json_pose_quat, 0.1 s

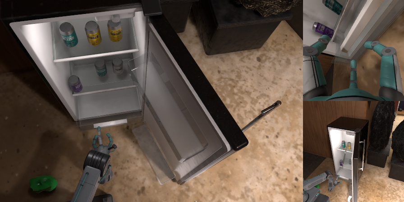R 247 579 183, 3 97 -25, 5 -25 -97, 83, tips 0 -71 147, 34 20 147, -34 20 147. Camera 385 116 1837, 11 35 -93, 98 -18 5
{"arm": {"position": [0.247, 0.579, 0.183], "rotation": [0.611, -0.791, -0.010, -0.028], "gripper": 0.083, "thumb": [0.000, -0.071, 0.147], "index": [0.034, 0.020, 0.147], "middle": [-0.034, 0.020, 0.147]}}

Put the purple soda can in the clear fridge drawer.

{"arm": {"position": [0.247, 0.568, 0.218], "rotation": [0.595, -0.795, -0.087, -0.076], "index": [0.034, 0.020, 0.146]}}
